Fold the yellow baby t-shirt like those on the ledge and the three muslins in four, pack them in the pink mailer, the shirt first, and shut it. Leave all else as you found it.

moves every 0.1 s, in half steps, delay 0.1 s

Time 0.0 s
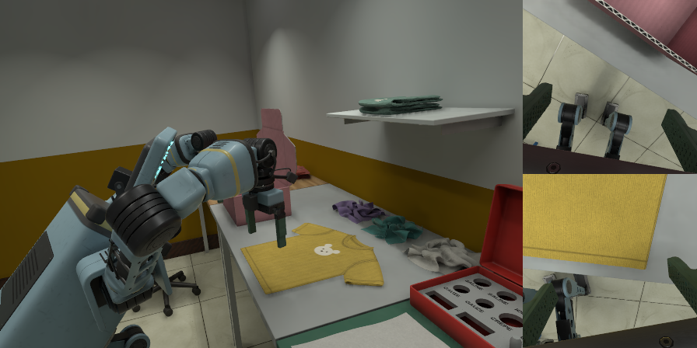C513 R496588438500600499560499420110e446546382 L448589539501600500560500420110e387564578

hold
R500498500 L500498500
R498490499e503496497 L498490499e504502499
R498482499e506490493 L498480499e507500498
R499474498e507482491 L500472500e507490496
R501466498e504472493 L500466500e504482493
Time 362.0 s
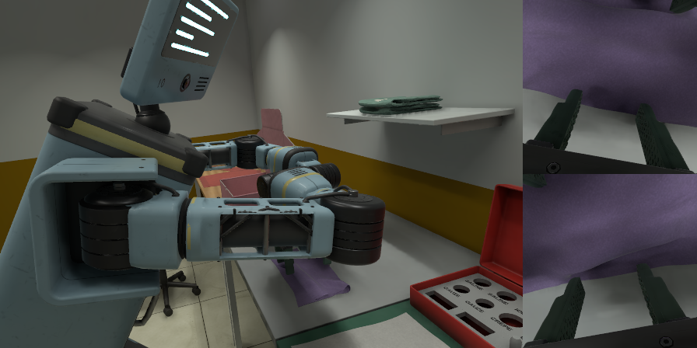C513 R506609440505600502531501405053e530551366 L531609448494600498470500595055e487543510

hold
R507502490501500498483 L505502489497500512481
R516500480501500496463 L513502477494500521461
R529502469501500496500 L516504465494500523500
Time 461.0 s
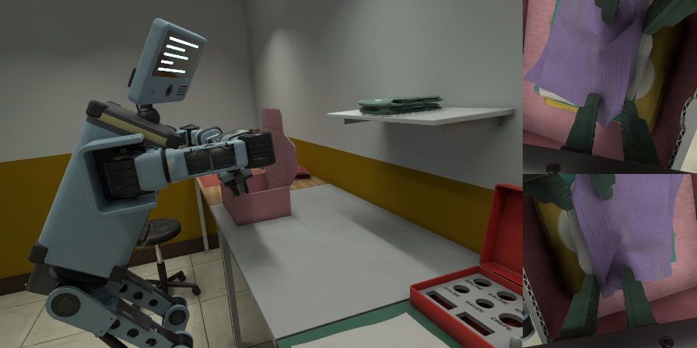C513 R474597556515597521594479528023e494536473 L469597575525596492407522472023e411539644

R496486501497498512500 L496486499497500512500
R500478500497500510500 L498476499497502510500
R502462501498500508500 L502464501498500508500
R506452502498500506505 L504452501498500506505
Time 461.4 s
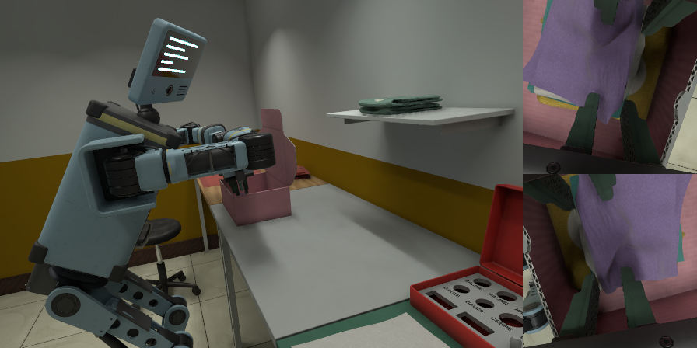C513 R474594556507598518595488529023e494536472 L468594575517598489405513472023e413537643

R510446503 L508446500
R512448503 L512448503
R508466502 L508468502
hold
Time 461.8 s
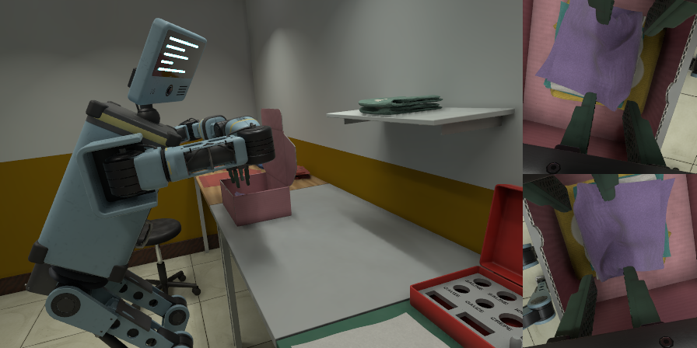C513 R476583556504598517595491529028e494532472 L470583575514598489405511471028e414533642

L500500500
hold
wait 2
R500496500 L500496500
R500486500e499502502 L500486500e501502498
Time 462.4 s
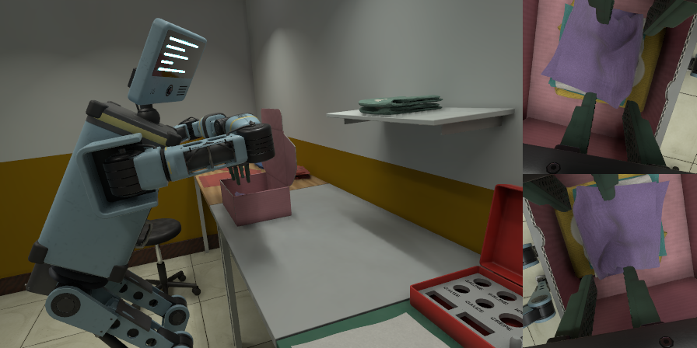C513 R476582557504598517595491529028e494531472 L470582576514598489405511471028e414532642

R500472500501500498500e498502501 L502472501e501502498
R502460501e493492502 L502462501501500498500e499494498
R500452500e491482502 L499452502e499484496
R500442500e491474504 L500442500e500478494
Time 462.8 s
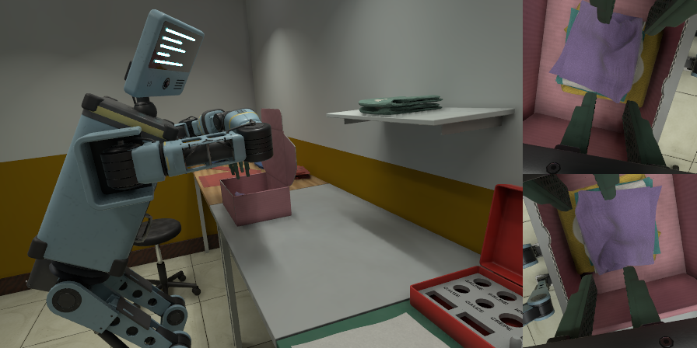C513 R476574557505598518595490528028e493530473 L470575576515598489405511471028e414532642

R500444500501500498500e489470501 L500442500e500472494
R502450501e489466501 L500450500501500498500e496468493
R500456500e488466499 L500456500e493466494
R500456500e486464498 L500456500e494464492
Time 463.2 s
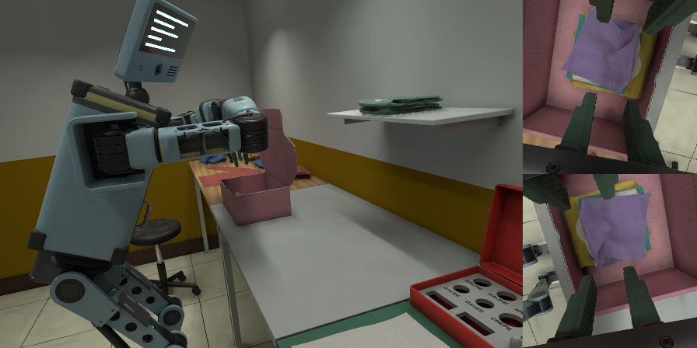C513 R476562557506598518595489528028e491524473 L470563576516598489405512471028e414526640

R500452500e484460498 L500452500e492462492
R500454500501500498500e482458497 L500454500e490460491
R500456500e480458497 L500454500e488460490
R500456500e478460496 L500454500501500498500e487460488
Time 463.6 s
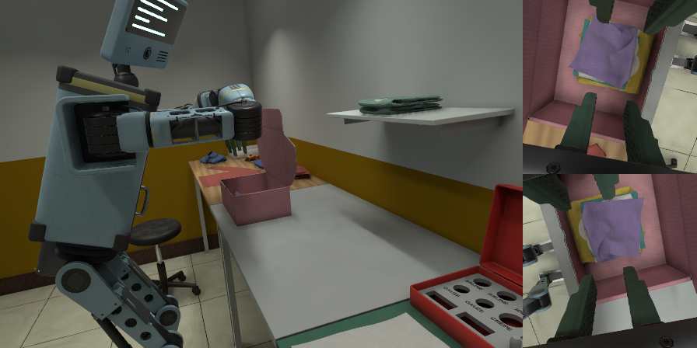C513 R476552557507598518595488529028e488515472 L470552576516598489405512471028e412517639

R500456500e476462497 L500456500e487462488
R498462499e474466497 L498462499e487466486
R500468500e470470496 L500468500499500502500e486472484
R500476500499500502500e466476497 L500476500e483474481
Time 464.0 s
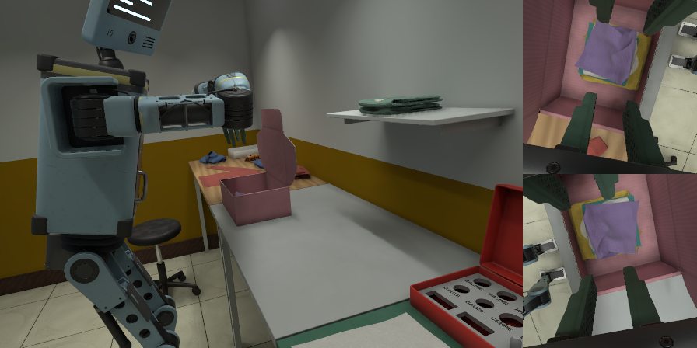C513 R476543557507598518595488529028e483507472 L470543576517598489405513472028e409509636

R500490500499500504500e465488499 L500490500499500502500e483484481
R500506500499500504500e479508500 L500506500499500504500e494504486
Re494514500 Le502512494
hold
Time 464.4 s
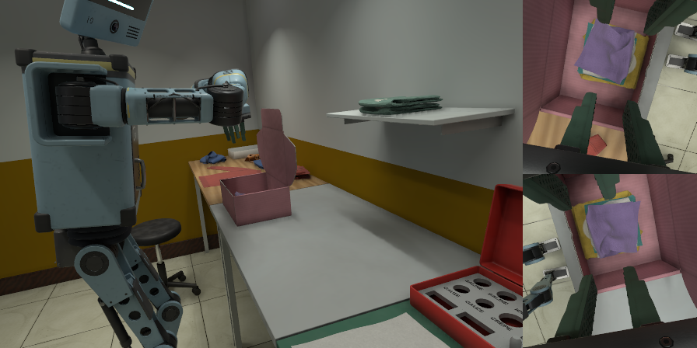C513 R476542557504598517595491529028e476504472 L470542576514598489405510471028e406506632

R502490501
hold
hold
R500498500 B501504500
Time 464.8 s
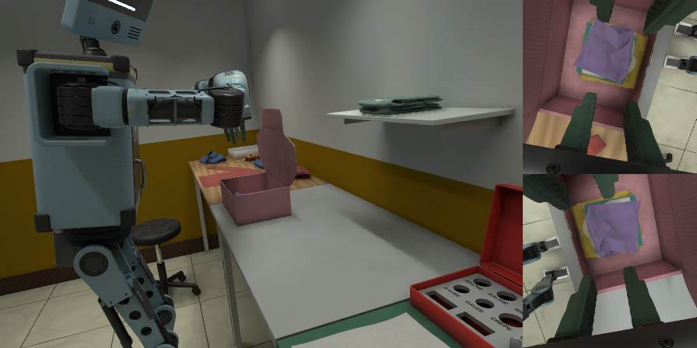C513 R476542557505598517595491529028e476505472 L470542576514598489405511471028e406507632

B503511500
B505519500
B507525500
B508530500
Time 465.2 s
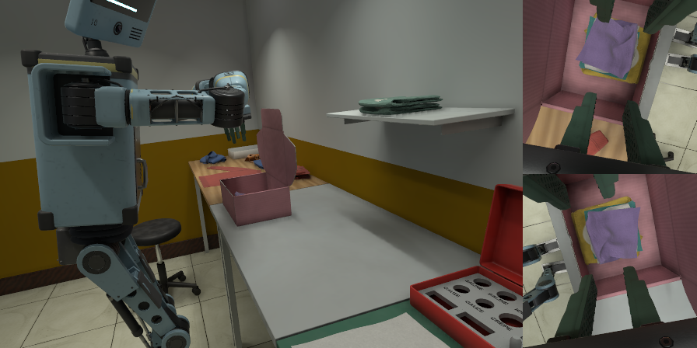C513 R476542562505598518595490529028e476505476 L470542581514598489405511471028e406507636

B508532499
B508531499
B508528500
B506524500
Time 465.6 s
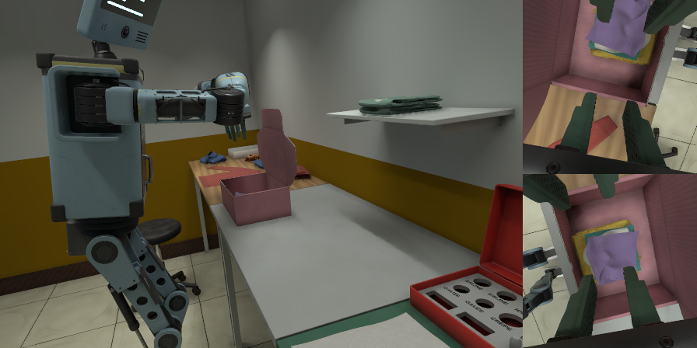C513 R475542576505598517595490529028e476505489 L470542595514598489405511471028e406507650

B504517500
B502509500
hold
hold
